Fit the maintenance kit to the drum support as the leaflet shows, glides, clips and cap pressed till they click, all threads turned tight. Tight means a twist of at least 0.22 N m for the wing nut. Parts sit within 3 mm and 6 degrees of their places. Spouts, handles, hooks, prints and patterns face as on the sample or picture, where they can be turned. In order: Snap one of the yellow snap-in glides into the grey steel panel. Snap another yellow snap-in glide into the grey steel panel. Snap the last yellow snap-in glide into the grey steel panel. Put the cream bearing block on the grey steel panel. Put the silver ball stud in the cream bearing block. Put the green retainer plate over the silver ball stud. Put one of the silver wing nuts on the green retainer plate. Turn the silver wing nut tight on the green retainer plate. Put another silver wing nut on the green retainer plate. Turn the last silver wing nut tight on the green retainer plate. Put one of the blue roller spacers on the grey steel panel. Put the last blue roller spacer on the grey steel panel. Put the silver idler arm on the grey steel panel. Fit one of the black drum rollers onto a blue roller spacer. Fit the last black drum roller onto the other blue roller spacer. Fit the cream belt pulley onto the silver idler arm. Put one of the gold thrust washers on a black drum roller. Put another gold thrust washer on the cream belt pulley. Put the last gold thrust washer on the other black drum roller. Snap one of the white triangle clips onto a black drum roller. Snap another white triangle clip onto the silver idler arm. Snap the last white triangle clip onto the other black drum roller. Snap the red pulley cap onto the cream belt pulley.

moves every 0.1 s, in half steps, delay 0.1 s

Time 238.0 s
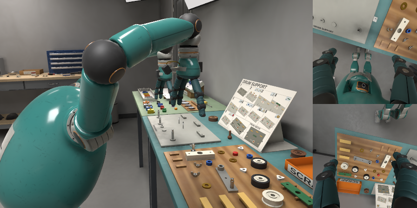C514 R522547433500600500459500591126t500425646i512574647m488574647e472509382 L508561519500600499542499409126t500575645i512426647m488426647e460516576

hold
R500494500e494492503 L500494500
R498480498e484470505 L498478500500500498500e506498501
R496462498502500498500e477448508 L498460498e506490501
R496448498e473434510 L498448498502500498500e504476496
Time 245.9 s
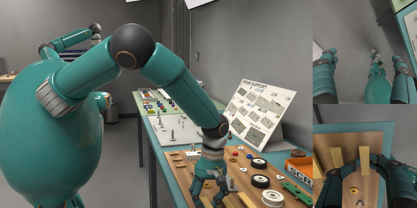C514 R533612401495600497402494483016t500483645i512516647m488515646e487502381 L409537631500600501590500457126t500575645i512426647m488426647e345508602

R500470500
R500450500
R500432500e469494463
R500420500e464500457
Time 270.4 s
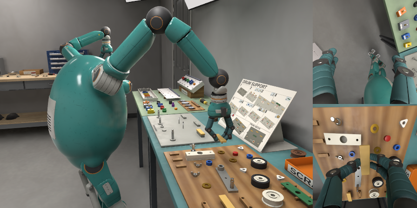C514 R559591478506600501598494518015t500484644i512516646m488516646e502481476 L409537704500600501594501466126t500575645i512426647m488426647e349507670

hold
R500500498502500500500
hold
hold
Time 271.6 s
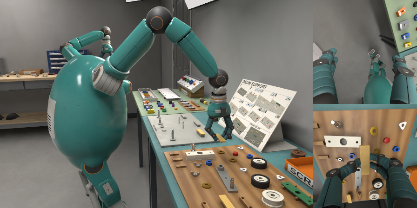C514 R559591478506600503598494520015t500484644i512516646m488516646e502481475 L409536704500600501594500466126t500575645i512426647m488426647e349507669

R481500486500432500500
R481500484500430500500
R481500486500432500500i500468483
R481500486500432500500
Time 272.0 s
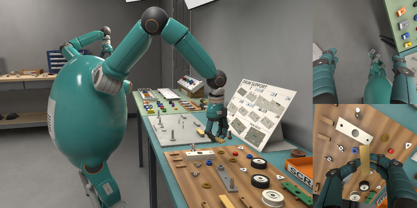C514 R555591475504600505576493565015t500484644i512516646m488516646e498483466 L409536704500600501594500466126t500575645i512426647m488426647e349507669

R483500487500432500500
R483500487500432500500
R481500486500432500500
R481500486500432500500
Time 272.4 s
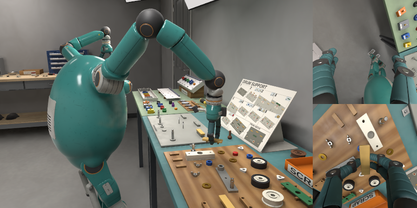C514 R551591472501600507535493593015t500484644i512516646m488516646e495485458 L409536704500600501594500466126t500575645i512426647m488426647e349507669

R483498485500432500500
R483500485500432500500
R481500486500432500500
R481500488500432498500
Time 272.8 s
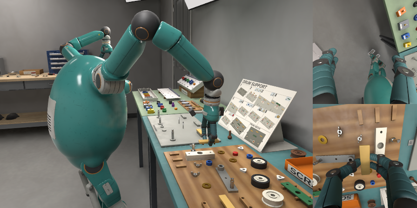C514 R547591469498600507486493599015t500484644i512516646m488516646e491487453 L409536704500600501594500466126t500575645i512426647m488426647e349507669

R479500490502432498500
R479500490500432500500
R478498496500432500500
R480498502500430500500
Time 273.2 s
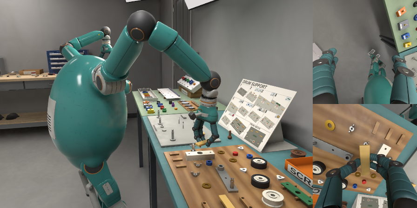C514 R543591467495600505439493579015t500484644i512516646m488516646e488487450 L409536704500600501594500466126t500575645i512426647m488426647e349507669

R483500512500432498500
R490500519500432498500
R494500523502432500500
R498500524502432500500
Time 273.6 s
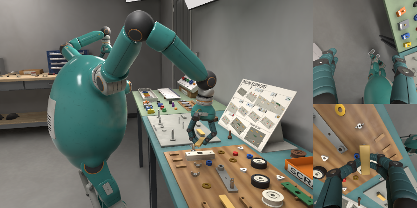C514 R540591469494600503408494539015t500484644i512516646m488516646e486487449 L409536704500600501594500466126t500575645i512426647m488426647e349507669

R500500524500432498500
R503500530500434498500
R507500556500452498500t500535478m500468482
R511500585502472500500
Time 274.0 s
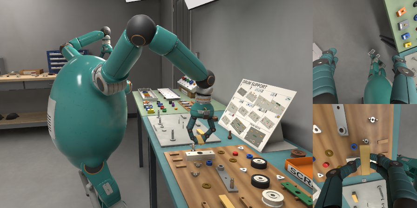C514 R540591476494600500401494491015t500484644i512516646m488516646e488491447 L409536704500600501594500466126t500575645i512426647m488426647e349507669

R513500603500486502500
R513500607500496500500e564644468
R516500611e577666489
R518498621e587658531
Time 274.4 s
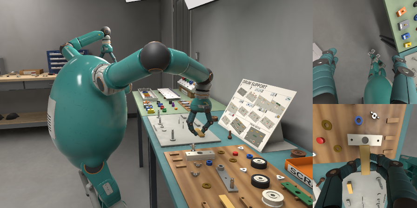C514 R543591497494600500402494483015t500484644i512516646m488516646e498511442 L409536704500600501594500466126t500575645i512426647m488426647e349507669

R517500631e594634570
R517498633
R513504633
R515500633
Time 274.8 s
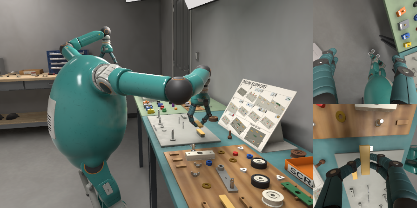C514 R547591525494600500402494483015t500484644i512516646m488516646e517540454 L409537704500600501594500466126t500575645i512426647m488426647e349507669

R515500633e558520619
R515500633e548502620
R517500631e538488619
R517502631e529490624
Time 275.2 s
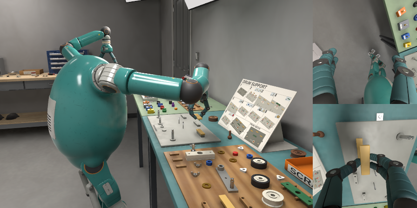C514 R550591553494600499402494483015t500484644i512516646m488516646e530546480 L409536704500600501594500466126t500575645i512426647m488426647e349507669

R517502631
R517508629
R513528609
R510560573
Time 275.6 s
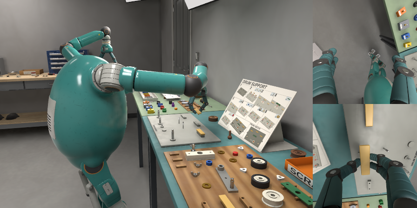C514 R554592581494600499402494483015t500484644i512516646m488516646e535545508 L409536704500600501594500466126t500575645i512426647m488426647e349507669

R505572538
R503560512
R502536502
R500516500
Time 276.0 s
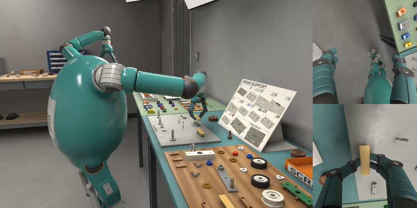C514 R555605589494600499402494483015t500484644i512516646m488516646e533550519 L409536704500600501594500466126t500575645i512426647m488426647e349507669

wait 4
Ri500467482m500467482
hold
hold
hold
R500502500
R500504502498500500500
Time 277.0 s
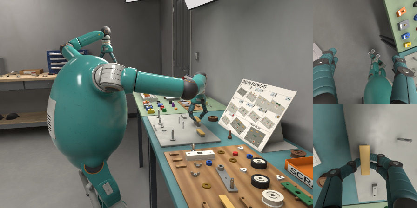C514 R555606589494600500402494483015t500484644i512516646m488516646e532551519 L409536704500600501594500466126t500575645i512426647m488426647e349507669

R500508504
R501508506496498502500
R500510504
R500510502
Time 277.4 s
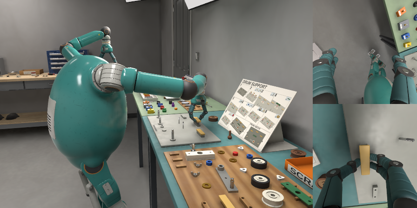C514 R556608589493600498402493483015t500484644i512516646m488516646e532551521 L409536704500600501594500466126t500575645i512426647m488426647e349507669

R500510500
R500510500
R500510500
R500510500
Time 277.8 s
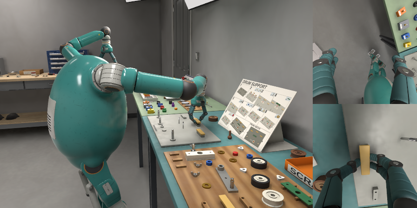C514 R556610590493600498402493482015t500484644i512516646m488516646e532552522 L409536704500600501594500466126t500575645i512426647m488426647e349507669

R500508500
R500510500
R500512500
R500500500
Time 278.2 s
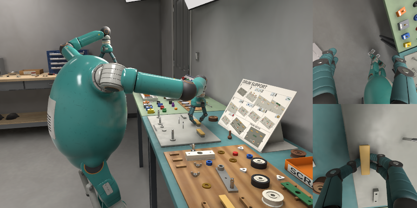C514 R555611589493600498402493482015t500484644i512516646m488516646e531553522 L409536704500600501594500466126t500575645i512426647m488426647e349507669

hold
hold
hold
hold
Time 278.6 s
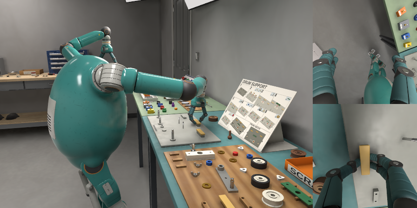C514 R555611589493600497402493482015t500484644i512516646m488516646e532553522 L409537704500600501594500466126t500575645i512426647m488426647e349507670

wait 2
R500504500
R500510500
R500514500
R500520500
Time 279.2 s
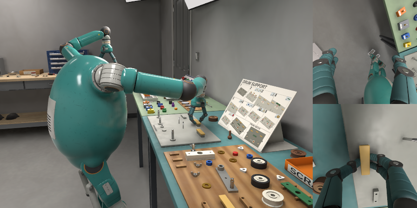C514 R555611589493600498402493482015t500484644i512516646m488516646e531553522 L409536704500600501594500466126t500575645i512426647m488426647e349507669

R500524500
R500528500t500537475i500468484m500468483
R500528500
Rt500538474i500467483m500467482
hold
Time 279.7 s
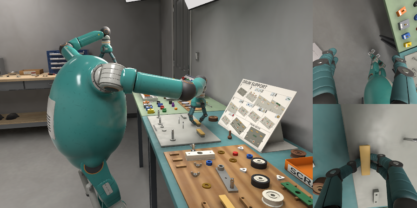C514 R556612589493600498402493482015t500485643i512517646m488516646e531553522 L409537704500600501594500466126t500575645i512426647m488426647e349507670

hold
R500518500
R500512500
R500504500
R500500500t500530483i500474488m500473488
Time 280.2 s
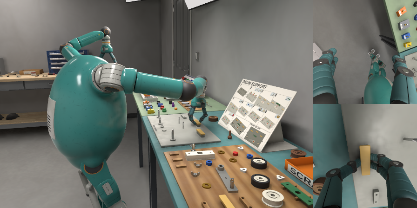C514 R556612589493600498402492482015t500485643i512517646m488516646e531553522 L409537704500600501594500466126t500575645i512426647m488426647e349507670

R500498500t500511496i500490497m500490497
Rt500499500i500501500m500501500
Rt500498500i500502500m500502500
Rt500498500i500503500m500503500
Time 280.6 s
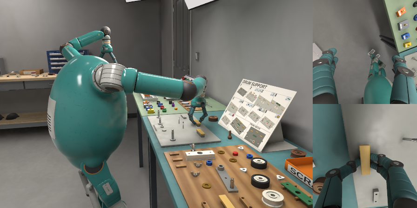C514 R556611589493600498402493482019t500483644i512518646m488518647e532553522 L409536704500600501594500466126t500575645i512426647m488426647e349507669

Rt500498500i500503500m500503500
Rt500498499
Ri500502500m500502500
Rt500497501i500502500m500502500
Rt500496502i500502500m500502500
Rm500502500
Rt500497501
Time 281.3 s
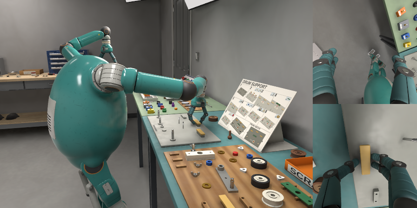C514 R556611589493600498402493482029t500477645i512523646m488523647e532553521 L409536704500600501594500466126t500575645i512426647m488426647e349507669

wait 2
R500496500
R500466500
R499434494 L500500500
R499414468
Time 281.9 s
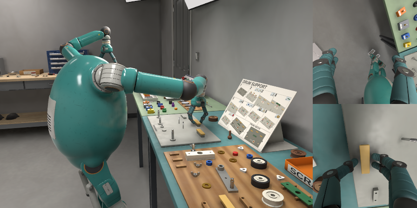C514 R556608589493600498402493482031t500475645i512523646m488524647e532551521 L409536704500600501594500466126t500575645i512426647m488426647e349507669

R497418436
R498446402
R496482378
R494500366
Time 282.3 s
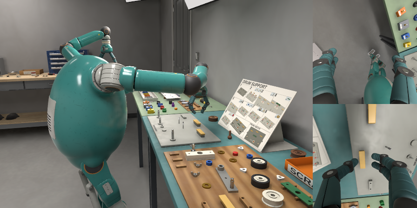C514 R555592577494600498402494482031t500475645i512523646m488524647e535544508 L409536704500600501594500466126t500575645i512426647m488426647e349507669

R495500368
R495502368
R497502368
R497502370
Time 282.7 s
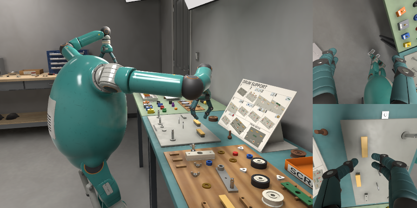C514 R554592548494600498402494482031t500475645i512523646m488524647e531542480 L409536704500600501594500466126t500575645i512426647m488426647e349507669

R497500368
R495500368
R495500370
R497502368500502500500
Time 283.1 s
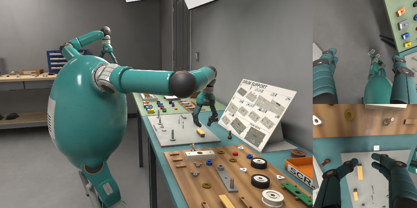C514 R553592520494600498402493482031t500475645i512523646m488524647e519534456 L409536704500600501594500466126t500575645i512426647m488426647e349507669

R497502368
R496500366500500500500
R496500366
R497500368
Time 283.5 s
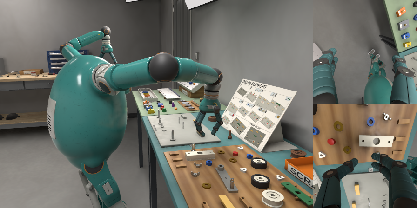C514 R552592491494600498402493483031t500475645i512523646m488524647e502517443 L409536704500600501594500466126t500575645i512426647m488426647e349507669

R497500370
R497500368
R494500366
R495500368500500500500
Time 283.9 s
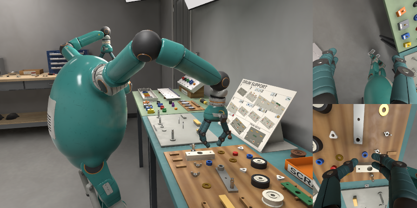C514 R551592463493600498402493483031t500475645i512523646m488524647e491501442 L409536704500600501594500466126t500575645i512426647m488426647e349507669

R496500366
R497500368
R497500368
R495504368
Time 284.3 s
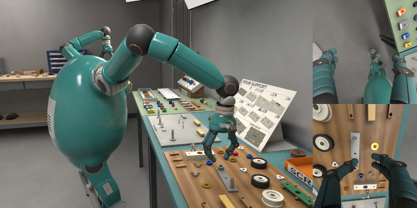C514 R549592434493600499402493483031t500475645i512523646m488524647e488498442 L409536704500600501594500466126t500575645i512426647m488426647e349507669

R495510372
R497530398498500498500
R498550428
R499552464
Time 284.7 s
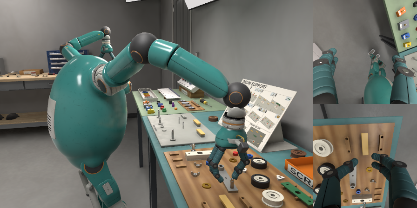C514 R548595408494600499402494483031t500475645i512523646m488524647e491505439 L409536704500600501594500466126t500575645i512426647m488426647e349507669

R499540490
R500522500
R500508502500500500500
hold
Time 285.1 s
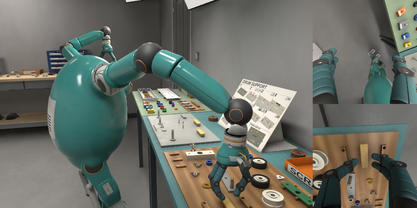C514 R548603404494600499402494483031t500475645i512523646m488524647e494511439 L409536704500600501594500466126t500575645i512426647m488426647e349507669

hold
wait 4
R500498502
hold
R500500500
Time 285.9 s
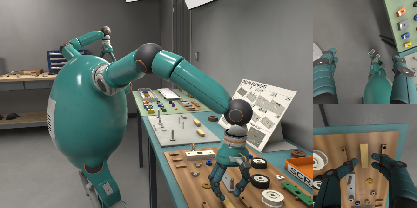C514 R548604404494600499402494483031t500475645i512523646m488524647e494511439 L409536704500600501594500466126t500575645i512426647m488426647e349507669

hold
R500504500
R498520500
R498538500498498500500
R500538500
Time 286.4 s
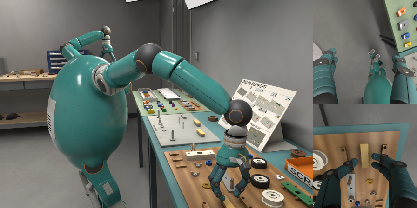C514 R548605404494600499402494483031t500475645i512523646m488524647e495512438 L409536704500600501594500466126t500575645i512426647m488426647e349507669

R500528500
hold
R500504500
hold
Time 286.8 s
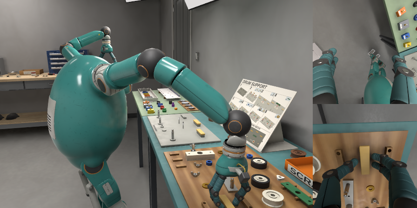C514 R548611404494600498402494482031t500475645i512523646m488524647e496515438 L409536704500600501594500466126t500575645i512426647m488426647e349507669

Rt500508500i500492500m500492500
Rt500504499i500497499m500496499
Rt500518493i500486495m500485495
Rt500504500i500495500m500495500
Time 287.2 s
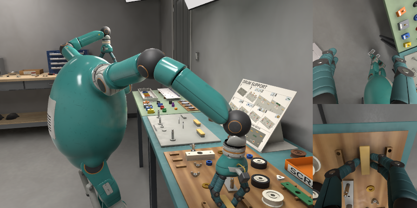C514 R548611404494600498402494482022t500480645i512519646m488519646e496515438 L409536704500600501594500466126t500575645i512426647m488426647e349507669

Rt500500501i500500501m500499500
Rt500516494i500487496m500487496
Rt500533480i500475487m500474487
Rt500539473i500468483m500468483
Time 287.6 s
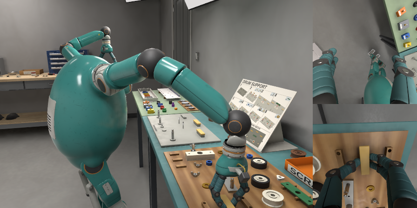C514 R548611404494600498402494482017t500483645i512517646m488517646e496515438 L409536704500600501594500466126t500575645i512426647m488426647e349507669

hold
Rt500538474i500468483m500467482
Rt500537475i500467483
hold
hold
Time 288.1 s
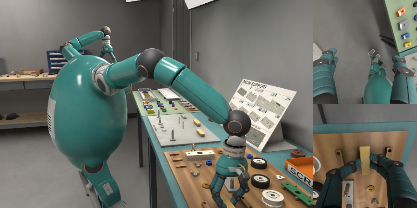C514 R548611404494600498402494482015t500485643i512517645m488516646e496515438 L409536704500600501594500466126t500575645i512426647m488426647e349507669

R500486500
R500468500
R500442502
R499424510
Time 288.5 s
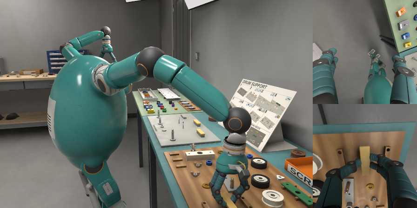C514 R548608404494600498402494482015t500485643i512517646m488516646e495514438 L409536704500600501594500466126t500575645i512426647m488426647e349507669

R498420544
R497434583e464440507
R495462611
R495488625
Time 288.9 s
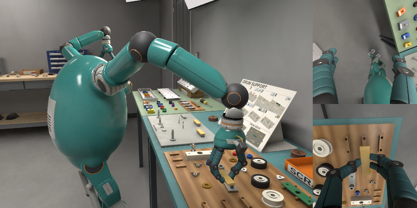C514 R548593413494600498402494482015t500485643i512517646m488516646e489501440 L409536704500600501594500466126t500575645i512426647m488426647e349507669

R493500629
R495500629
R495500629
R493500629
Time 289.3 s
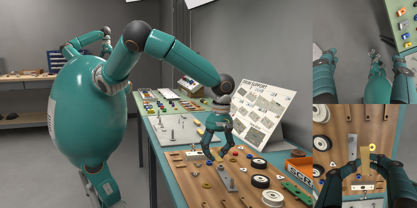C514 R547591440494600497402494482015t500485643i512517646m488516646e486495442 L409536704500600501594500466126t500575645i512426647m488426647e349507669

R493500631504502502500
R493500631
R495502629
R495502629
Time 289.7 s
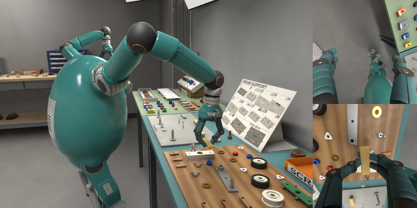C514 R546591469494600498402494483015t500485643i512517646m488516646e489497443 L409536704500600501594500466126t500575645i512426647m488426647e349507669

R495500631
R495498629
R495500629e578616525 Le500500500
R495500629e583608549
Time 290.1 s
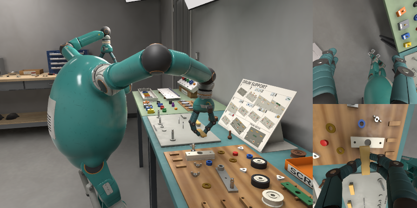C514 R545591496494600498402494483015t500485643i512517646m488516646e501516442 L409536704500600501594500466126t500575645i512426647m488426647e349507669

R495500629e582594571
R493502631
R495500631
R493500631
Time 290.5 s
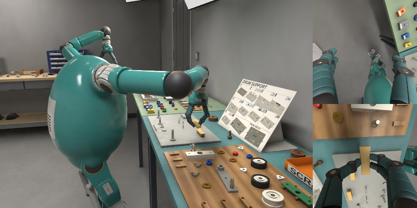C514 R544591524494600498402494483015t500485643i512517646m488516646e519537456 L409536704500600501594500466126t500575645i512426647m488426647e349507669

R493500631
R493500631e544516619
R495500629e534498619
R495500629e524500620
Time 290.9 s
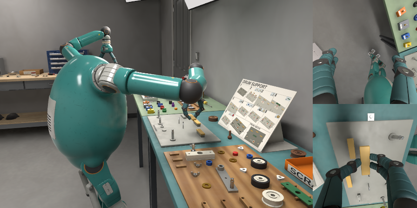C514 R543591552494600498402493483015t500485643i512517646m488516646e531545481 L409536704500600501594500466126t500575645i512426647m488426647e349507669

R493502629t500536477i500467482
R493502629
R495498631
R495498631
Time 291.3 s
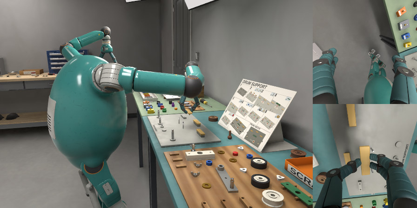C514 R542591580493600498402493483015t500485643i512517646m488516646e535545508 L409536704500600501594501466126t500575645i512426647m488426647e349507669

R495500629
R495502627
R496510615
R497518605504498498500
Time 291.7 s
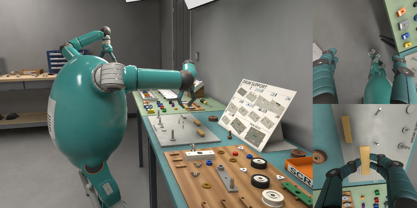C514 R541591608493600498402493483015t500485643i512517646m488516646e529542537 L409536704500600501594500466126t500575645i512426647m488426647e349507669

R499536582
R500560552502500498500
R502568524
R501554508
